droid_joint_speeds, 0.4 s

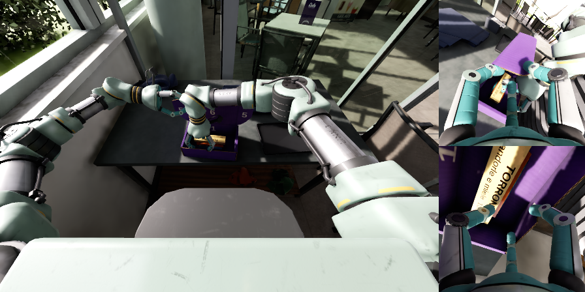R joints 86 -1 -102 78 -119 92 56, 489 82 869, 0 0 -100, -100 8 0, 66, tips 0 -41 147, 36 21 147, -36 19 147. L joints 68 48 -71 78 -50 68 -130, 574 141 1029, 8 -96 -26, -45 -27 85, 37, tips 0 31 148, 17 -13 145, -22 -13 147. Torso joints 377. Base. Camera 98 3 1401, 58 0 -82, 0 -100 0

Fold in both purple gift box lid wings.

[0.00, 0.00, 0.00, 0.00, 0.00, 0.00, 0.01, 0.53, 0.000, 0.000, 0.000, 0.000, -0.002, 0.000, 0.000, 0.001, -0.003, -0.10, -0.05, 0.12, -0.08, -0.11, 0.06, -0.75, 0.75, 0.000, -0.009, -0.003, 0.011, 0.007, 0.001, 0.000, 0.000, 0.000, 0.000, 0.000, 0.000, 0.000]
